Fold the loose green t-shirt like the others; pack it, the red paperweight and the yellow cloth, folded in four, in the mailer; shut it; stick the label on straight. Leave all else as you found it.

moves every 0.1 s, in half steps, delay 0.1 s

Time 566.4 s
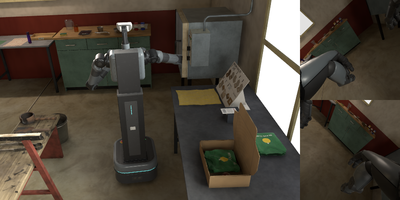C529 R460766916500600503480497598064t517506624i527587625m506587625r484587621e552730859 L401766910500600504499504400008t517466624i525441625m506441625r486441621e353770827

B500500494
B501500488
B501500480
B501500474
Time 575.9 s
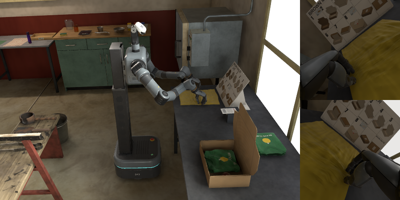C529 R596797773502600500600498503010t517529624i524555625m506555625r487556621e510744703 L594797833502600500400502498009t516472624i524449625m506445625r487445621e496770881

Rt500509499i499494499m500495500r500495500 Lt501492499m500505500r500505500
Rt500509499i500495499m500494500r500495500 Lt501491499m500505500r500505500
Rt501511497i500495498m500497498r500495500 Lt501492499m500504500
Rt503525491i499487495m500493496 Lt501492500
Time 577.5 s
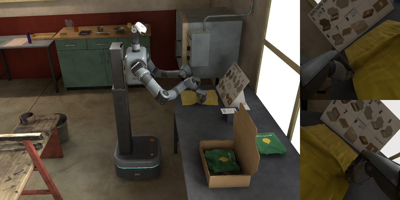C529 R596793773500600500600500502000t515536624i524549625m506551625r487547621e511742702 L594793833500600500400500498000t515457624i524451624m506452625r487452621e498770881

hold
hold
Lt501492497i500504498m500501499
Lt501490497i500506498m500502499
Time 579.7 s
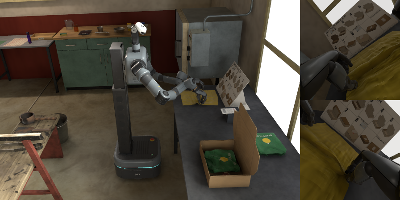C529 R596796773500600499600500503000t515536624i524550625m506551625r487547621e511744703 L600794827537593501407537497046t517484623i526422625m506422625r485422621e490773881

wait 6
L500502500
L502502501
L502504501
hold
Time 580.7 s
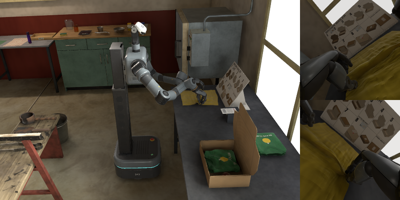C529 R596796773500600499600500503000t515536624i524550625m506551625r487547621e511744703 L600795827537593501407537497046t517484623i526422625m506422625r485422621e490773881

L500502500
L500502500
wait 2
L500502500
L497502501t500501501
L493504501501500498500
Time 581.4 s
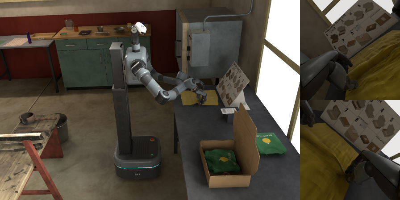C529 R596796773500600499600500503000t515536624i524550625m506551625r487547621e511744703 L601795827536593501407537497046t517484623i526422625m506422625r485422621e490773880

L490504502
L488504501
L486506502t499505500
L486508502
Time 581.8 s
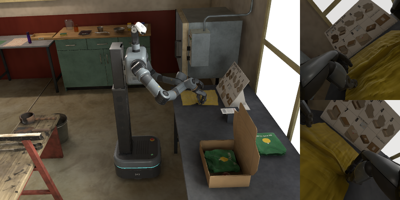C529 R596796773500600499600500503000t515536624i524550625m506551625r487547621e511744703 L599795828537593501407537497043t517481624i526422625m506422625r485422621e488773881

L486508502t499506500
L486508502t499508500
L484508502500500500500
L486510502t499509501
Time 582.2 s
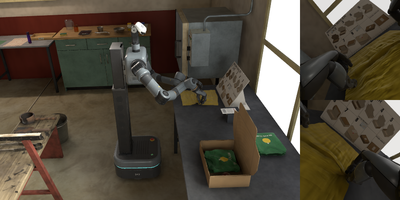C529 R596796773500600499600500503000t515536624i524550625m506551625r487547621e511744703 L596795828538593501407538497042t517480623i526422625m506422625r485422621e486774882

L488510501t499510501
L492510503500500500500t499511501
L495510502t499512501
Lt499513501
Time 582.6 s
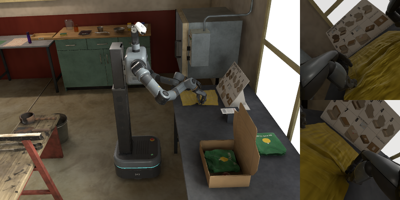C529 R596796773500600499600500503000t515536624i524550625m506551625r487547621e511744703 L594795828538592501408538497042t517480623i526422625m506422625r485422621e484774882

Lt498514500
Lt498514500
Lt498515500
hold
Lt498515500
hold
L499510502502500505500
L499508502501502512500t498515500
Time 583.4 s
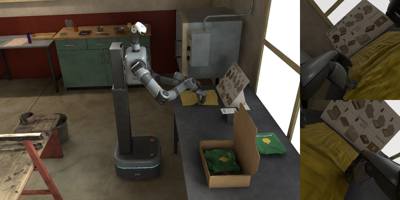C529 R596796773500600499600500503000t515536624i524550625m506551625r487547621e511744703 L594795828538592501408538497045t517483623i526422625m506422625r485422621e484774882

L500506500501502518500
L503506499501500522500
L504508500500500524500
L504508500499500526500t500505500
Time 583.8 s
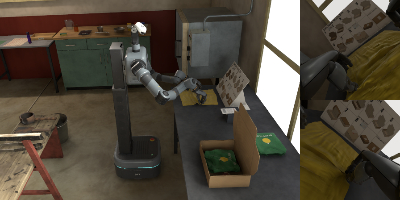C529 R596796773500600499600500503000t515537624i524550625m506551625r487547621e511744703 L594795828527596501404527498053t516491624i526422625m506422625r485422621e488773881

L505510498501500527500t501502500
L505512498501500527500t501499500
L504510500499500522500t501497500
L503510499500500515500t501495500
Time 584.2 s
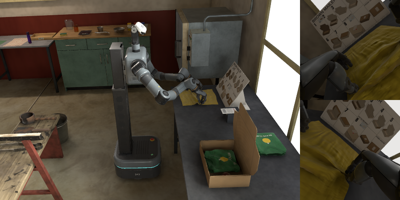C529 R596796773500600499600500503000t515537624i524550625m506551625r487547621e511744703 L594797828507600501400507498056t515494624i526422625m506422625r485422621e495772878

Lt502494500
L502504501501500503500t502499500i500501500m500501500r500501500
Lt502485499i499510498m500505499r501506500
Lt502473496i499517497m500509498r501508500
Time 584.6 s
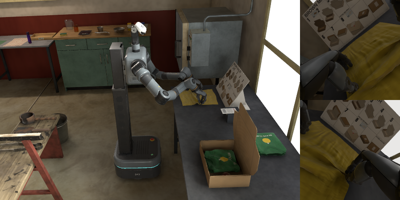C529 R596796773500600499600500503000t515537624i524550625m506551625r487547621e511744703 L594798827500600500400500498052t516491624i526422625m506422625r485422621e498771877

Lt502471495i499517497m500510498r501508500
L499504502t501484497m500509499r501508500
L500504500t500498500i500504500m500507500r501509500
L500504500t498520504i501484503m500489502r499492500
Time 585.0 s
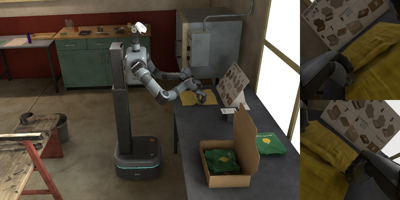C529 R596796773500600499600500503000t515537624i524550625m506551625r487547621e511744703 L594798827500600501400500498010t519463620i525440622m506433623r485431621e498771877

L500500500t498523504i502481503m500483503r499490500
Lt499519502i502479502m500482502r499490500
Lt500513500i501486500m500489500r500495500
Lt500508500i501491500m500493500
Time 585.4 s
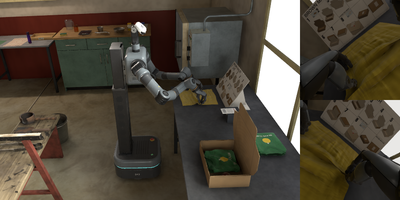C529 R596796773500600499600500503000t515537624i524550625m506551625r487547621e511744703 L594798827500600501400500498046t517483623i526421625m506420625r485424621e498771877

Lm500496501
Li500499500m500498501
Li500502500m500500501
L499506502i499506500m500501501
Lt500502500
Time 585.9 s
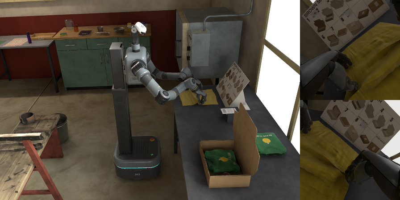C529 R596796773500600499600500503000t515537624i524550625m506551625r487547621e511744703 L595798827500600501400500498054t517487623i527417625m506418625r485422621e498771877

L497508501i500504500m500502500
Lt500501500i500502500
Lm500503500
Lt500500501
Li500501500m500503501
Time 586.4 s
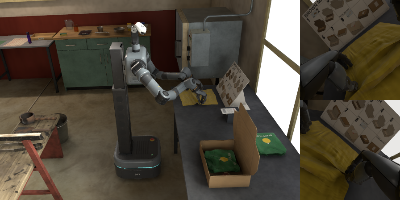C529 R596796773500600499600500503000t515537624i524550625m506551625r487547621e511744703 L594798827500600501400500498050t517487624i526421625m506420625r485422621e498771877

Lt500499501
Lt500499500m500503500
hold
Lt500498500
Lt500498500
hold
hold
Lt500498500
hold
Lt500497499m500500499
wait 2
Lt500497500
